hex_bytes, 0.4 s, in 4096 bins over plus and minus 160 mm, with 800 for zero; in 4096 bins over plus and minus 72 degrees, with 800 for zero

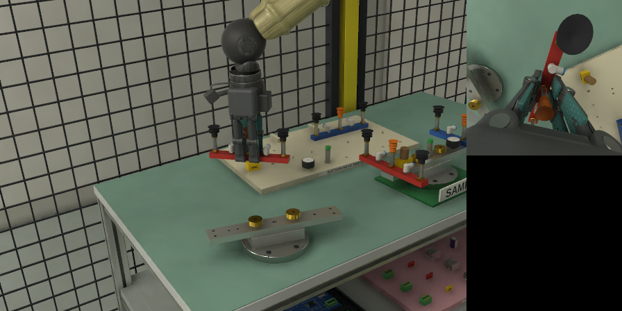R 2 461 1051, -1 100 0, 29 1 96, 19. Base. Camera 570, -3 41 91, 100 7 0

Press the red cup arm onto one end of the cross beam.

7C73687F47FB8009F7FFF800800800
